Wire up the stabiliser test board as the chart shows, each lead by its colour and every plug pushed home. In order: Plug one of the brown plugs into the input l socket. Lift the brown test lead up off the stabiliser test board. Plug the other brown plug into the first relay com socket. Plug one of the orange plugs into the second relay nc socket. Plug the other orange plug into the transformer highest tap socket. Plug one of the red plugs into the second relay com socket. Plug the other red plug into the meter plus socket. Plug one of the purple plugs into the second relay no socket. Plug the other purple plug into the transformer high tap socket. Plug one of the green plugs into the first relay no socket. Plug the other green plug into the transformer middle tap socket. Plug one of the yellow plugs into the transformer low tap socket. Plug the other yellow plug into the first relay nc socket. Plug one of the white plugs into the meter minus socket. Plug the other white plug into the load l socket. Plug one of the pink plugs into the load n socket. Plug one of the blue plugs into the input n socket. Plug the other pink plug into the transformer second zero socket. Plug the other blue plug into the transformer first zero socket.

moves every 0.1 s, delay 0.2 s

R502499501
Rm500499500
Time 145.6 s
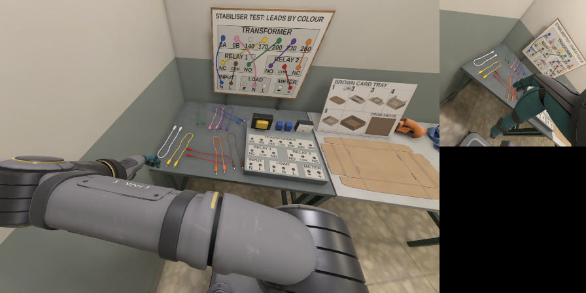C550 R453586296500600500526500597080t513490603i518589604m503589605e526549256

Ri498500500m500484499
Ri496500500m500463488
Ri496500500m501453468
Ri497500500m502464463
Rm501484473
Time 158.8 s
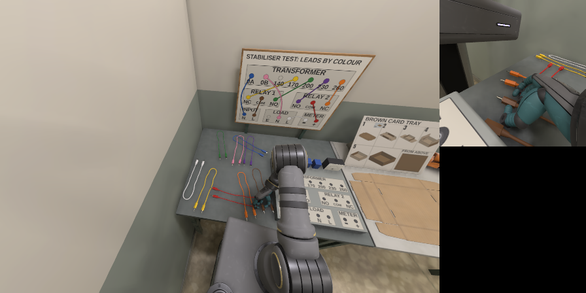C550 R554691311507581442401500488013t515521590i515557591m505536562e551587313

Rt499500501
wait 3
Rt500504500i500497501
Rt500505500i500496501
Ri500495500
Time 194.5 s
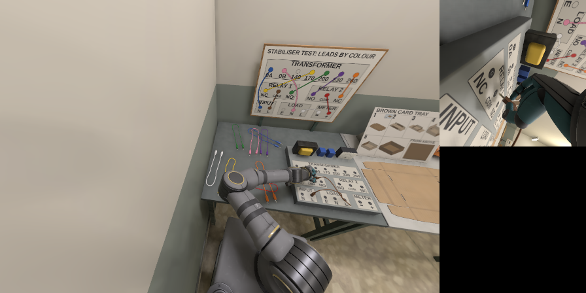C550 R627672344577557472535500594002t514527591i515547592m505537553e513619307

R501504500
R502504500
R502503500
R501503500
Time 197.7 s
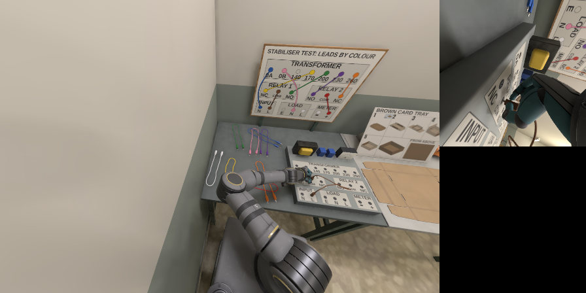C550 R623676345577557471535501594002t514527591i515547592m505537553e511619306

hold
R501500500
hold
hold
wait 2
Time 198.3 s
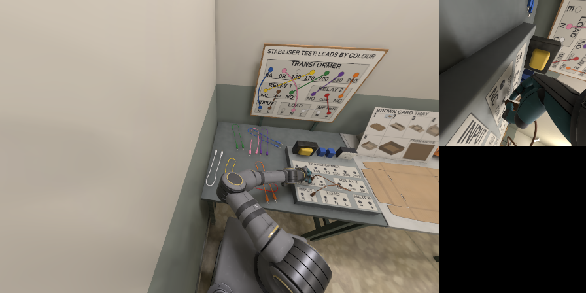C550 R623676345576558471535501594002t514527591i515547592m505537553e511619306

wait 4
R501501500t502508496i502492495
R502502499501499500500t500502499i500498499
R504501498t500499500i500501500
R506499497t500498500i499502500
R508496497t500497500i500503500
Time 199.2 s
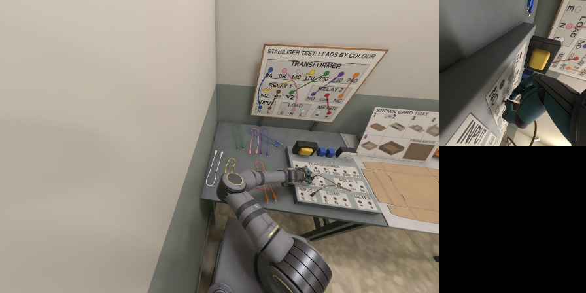C550 R623677345577558472534501594002t514527591i516547592m505537553e511620306

R508496497t500496500i500503500
R506497498t500496500i499507500m500500502
Rt500498500i499505500m500500505
R501499500t500501500m500500505
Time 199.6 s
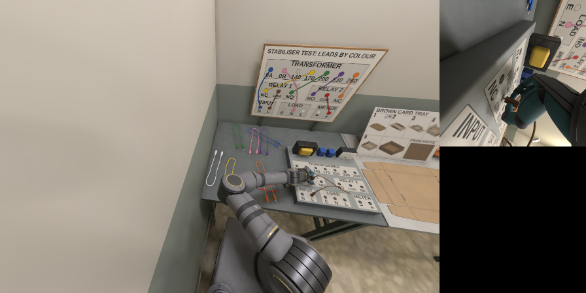C550 R625676344577558472534500594006t514524591i515550592m505537553e512622306

Rm500500505
Rm500500502
Ri500499500m500499505
Rt501505500i501495500m500499503
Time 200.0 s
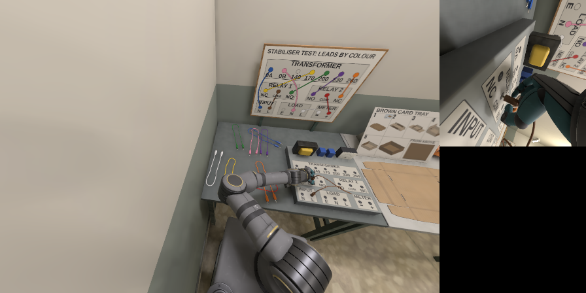C550 R626675344577558472534500594010t514523591i515555592m505537558e512622306

R500498501499501500500
Rt500504500i500494500
Rt500497500i501494500
Ri501494499
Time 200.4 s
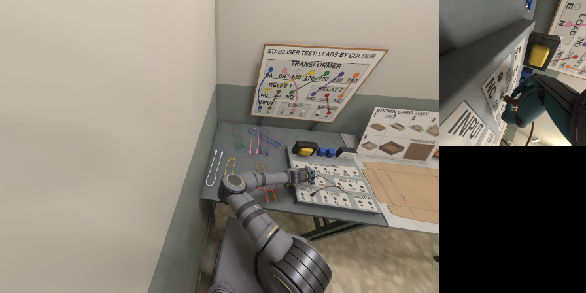C550 R626675344577558472534500594004t515527591i515551592m505536562e512622306

Rt500501498i501497498
Rt501508496i501495496m500501498
Rt501512494i501493494m500500497
Rt501509496i501494496
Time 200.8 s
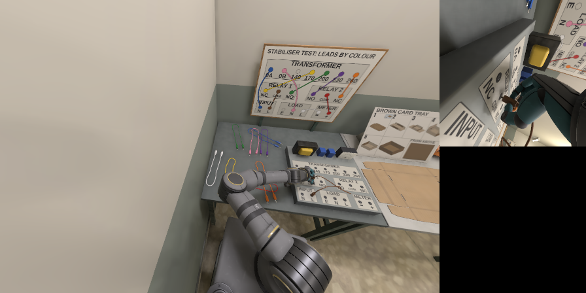C550 R625675344577557471535501594004t515524591i516546592m505536562e513620307

Rt500509497i501493497m500500497
Rt501513494i502489494
R501500500t502515493i503487492m500500497
R501501500t501513494i502488493
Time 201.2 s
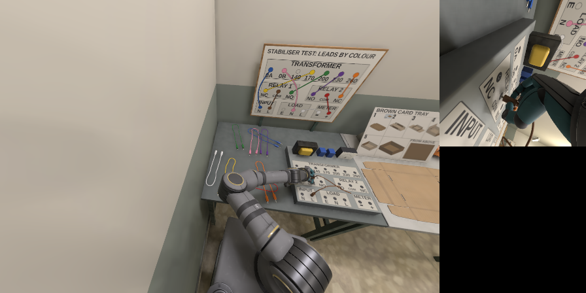C550 R625675344577557471535501594002t515527590i516547591m505536559e512620307

R500503500t501510496i502490495m500500497
R500505500
R500506500500500500500t502512494i502488493m500500498
R500506500t503514493i503486491m500501498
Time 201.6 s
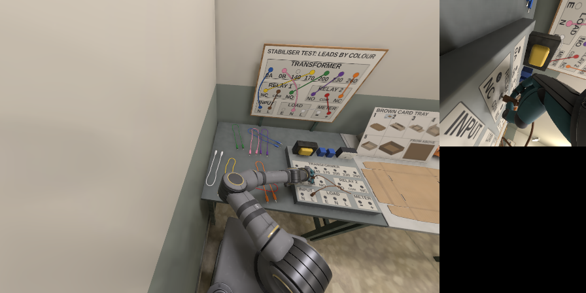C550 R626675344577557471535501594001t514528590i516547592m505537556e513621307

R500507500t503516492i503484490
R500507500t504518491i504483488
Rt504519489i504481486
Rt504520488i505480485
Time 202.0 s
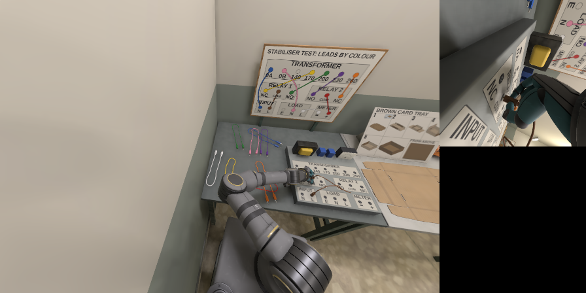C550 R625676344577557471535500594001t514528590i516547592m505537553e513622307

hold
hold
R501502500t503515492i503485490
R501501500t501505498i501495498
Rt500499500i500501500
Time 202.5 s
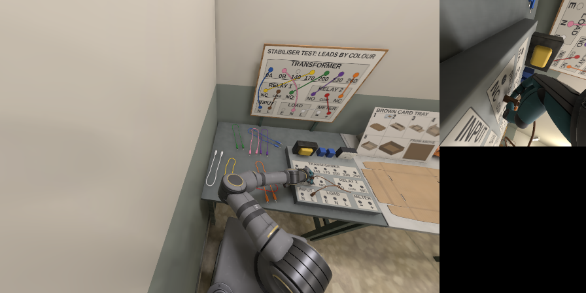C550 R625677344577557471535500594001t514528590i515547592m505538553e513622306

R500500500t500498500
Rt500498500i500502500
R497498501t500497500i500502500
R489492504t500494500i499508499m500500502
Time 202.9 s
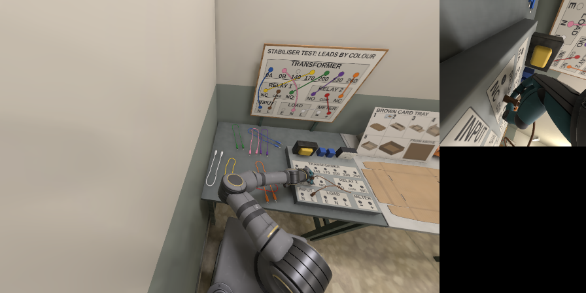C550 R625677344577557471535501594004t514526590i515549593m505538553e512622306

R480485508t500494500i499509499m500500505
R468475512t500498500i499506499m500498506
R460466515m500499506
R456458517m500500505
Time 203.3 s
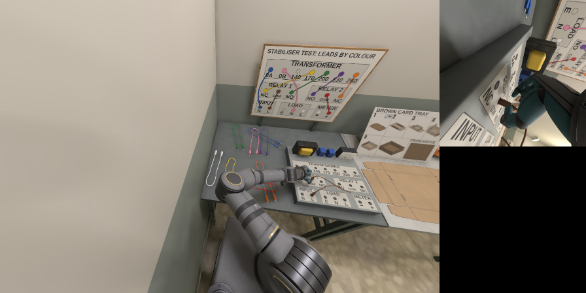C550 R620673346577557471535501594014t514520590i515557592m505537556e510617306

R458455516e504419479
R467455513e510432477
R477460509m500500501
R488473505
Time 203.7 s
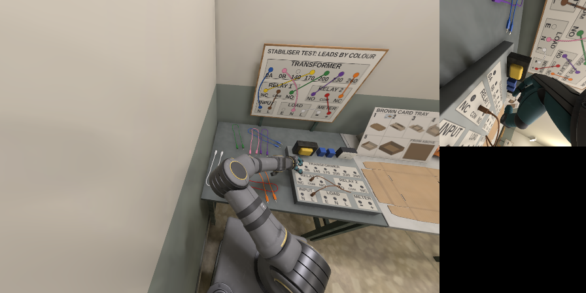C550 R605658351577557472534500594013t514521590i514557591m505537562e508591300

hold
hold
hold
B500499500
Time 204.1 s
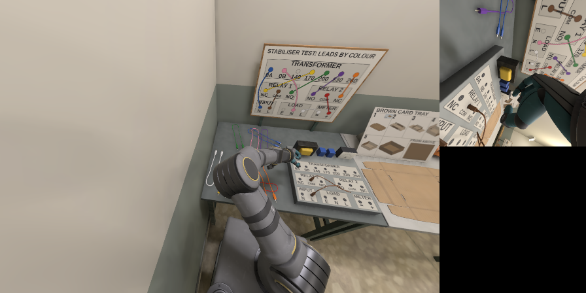C550 R600649353577557471535501594013t514522590i514557591m505537562e511576294

B502490500
B504477500
B505468499
B505470499
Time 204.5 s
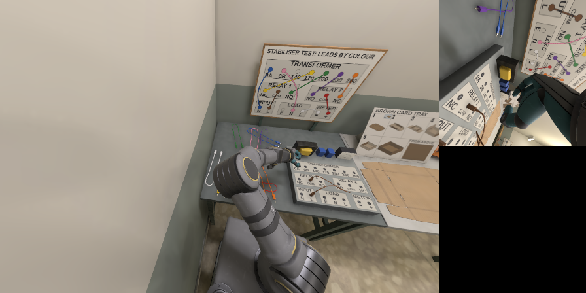C550 R601649353577557471535501594013t514522590i514557591m505537562e512576294

B503482500
hold
hold
hold
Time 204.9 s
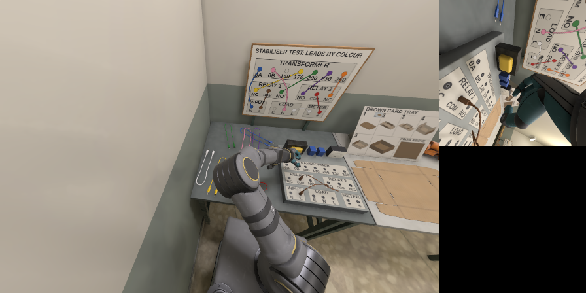C550 R599650353576558471535501594013t514522590i514557591m505537562e510577294

hold
R502483499502492505500
R500467498503484511500
R495459494504477516500
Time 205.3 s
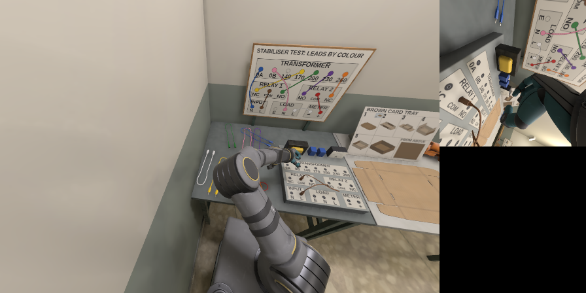C550 R600649353577558472534501594013t514522590i514557591m505537562e511576294

R489463490503474519500
R482473487501473520500e541447448
R477482485500472520500e563446442
R475493485498472520500e558462452
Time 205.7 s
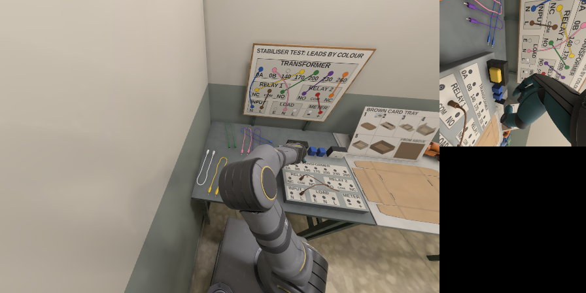C550 R597636352568573495506501600013t514522590i514557591m505537562e515563283

R475501485496472520500e540479470
R475506485494472519500
R476509486492472519500
R481509489492476516500
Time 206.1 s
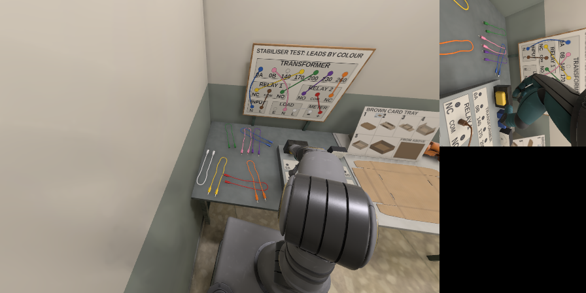C550 R587634347547587514471500596013t514522590i514557591m505537562e533549266

R487508492493480513500e527498505
R490507494494483510500e505504519
R489511494492481511500
R486516495489477512500
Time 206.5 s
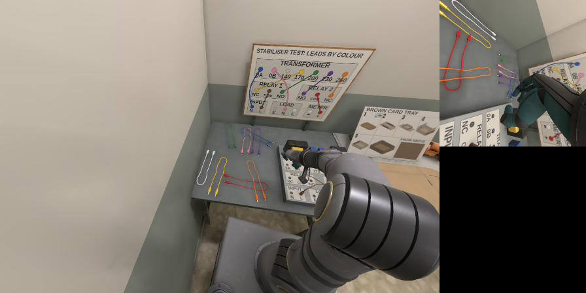C550 R579637343525595516444501583013t514522590i514557591m505537562e545547264

R486521495487474513500
R486524495485473514500
R488526495484473513500
R488528495483473511500
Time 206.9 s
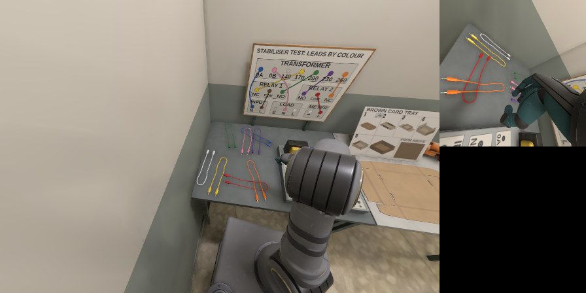C550 R574643341508599508423501563013t514522590i514557591m505537562e541552280

R489530496482473509500e506540545
R489531497481472507500e504543541
R489534498481472506500e503546537
R489536498480472504500
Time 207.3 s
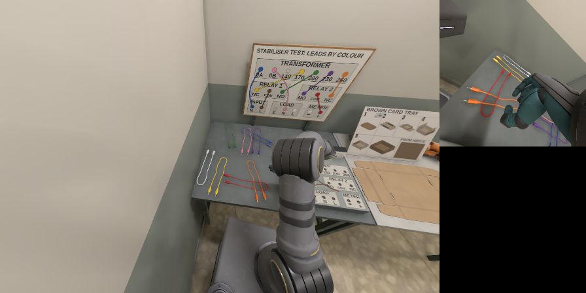C550 R569654338496599486406501533013t514522590i514557591m505537562e543564298

R489539497481473502500
R488541497482474500500
R488539497486479499500
R490534497492488499500
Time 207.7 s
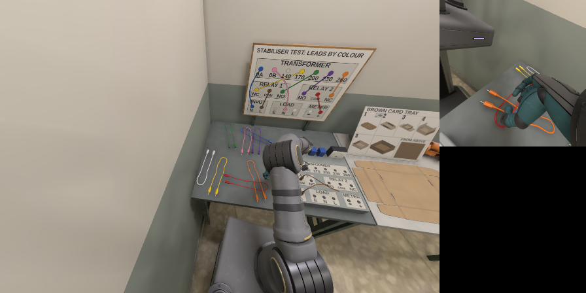C550 R565667337501592461400500498013t514522590i514557591m505537562e544581310

R494524497e495519506
R497513498500499500500e496509503
R499504499
hold
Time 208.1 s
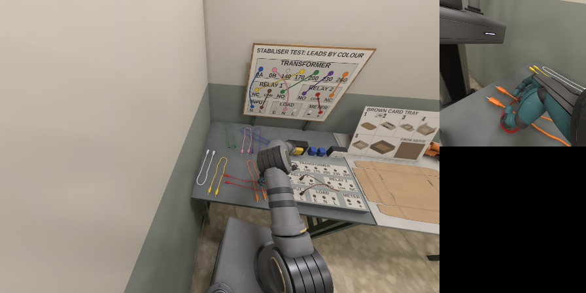C550 R562678335508587452401500483013t514522590i514557591m505537562e543594315

hold
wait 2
R501499500
R501498500
hold
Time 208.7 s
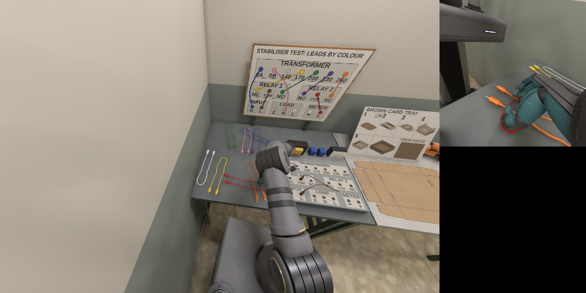C550 R561679335508588453402500483013t514522590i514557591m505537562e542595315

hold
hold
R500506492
R499512484
R498518478500501500500
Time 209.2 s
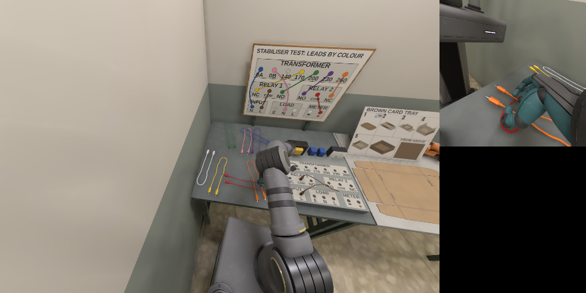C550 R561679335508588453402500483013t514522590i514557591m505537562e542594315

R498520479
R499520484
R501518490
R502513495
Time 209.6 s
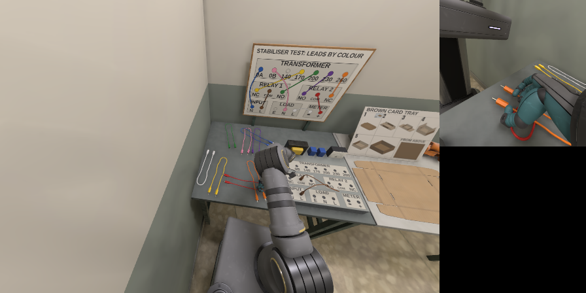C550 R561684329508588452401500484013t514522590i514557591m505537562e541594315

R503509499
R503507500
R502506500
hold
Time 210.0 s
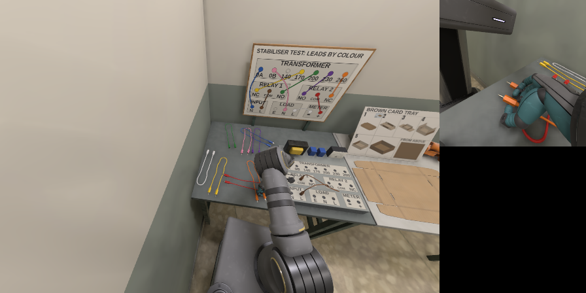C550 R561690326508588452401500484013t514522590i514557591m505537562e542597316

hold
hold
Rt501502500i500497500
Rt501505500i501495500
hold
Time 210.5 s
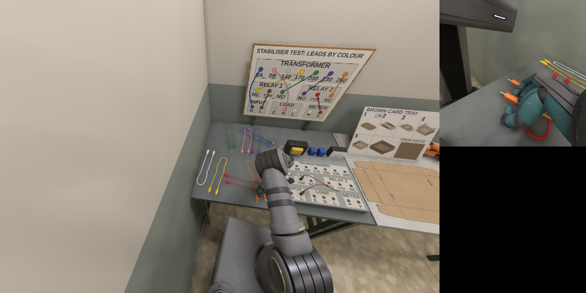C550 R561691326508588453401500484013t514522590i514557591m505537562e542598316

Ri500501500
hold
Rt500501500
Rt500501500
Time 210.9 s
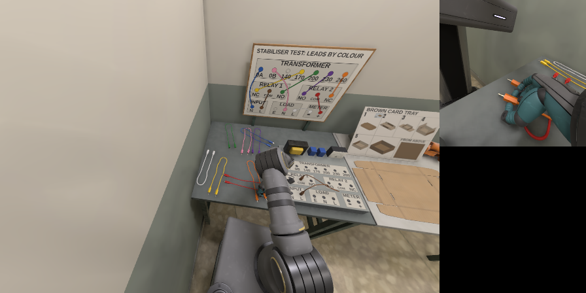C550 R561691326508588453401500484007t515526590i515554592m505537562e542598316

Rt500502500
Rt500502500
hold
hold
Rt500501500
hold
Rt500502500
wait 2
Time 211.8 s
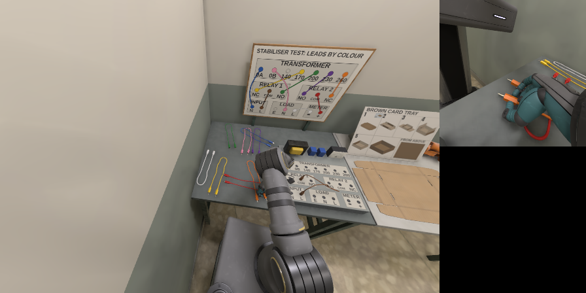C550 R561691326508588453401500484005t515529590i514557592m505537562e542598316

Rt500498499i500498499
Rt500502498i501494498m500500498
Rt501507496i502490496m500500497
Rt501510495i502489495
